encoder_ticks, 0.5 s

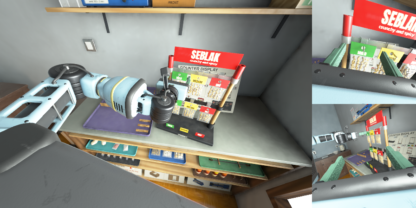R joints -4 46 29 108 146 -69 106, 362 -366 293, 40 90 18, 91 -40 -1, 101. L joints 101 32 -99 122 -5 -89 -82, 553 95 347, 100 -2 0, -2 -100 -1, 83. Torso joints 504. Base. Head 21 42. Camera 110 30 585, 69 26 -67, 35 -94 0
1999,2576,2375,3282,3707,1263,3251,101,3200,2413,917,3433,1992,1039,1111,83,504,0,0,2048,2284,2526

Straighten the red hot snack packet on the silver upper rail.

1999,2576,2375,3283,3707,1263,3251,101,3198,2381,911,3567,1989,873,1104,100,503,0,0,2048,2284,2526
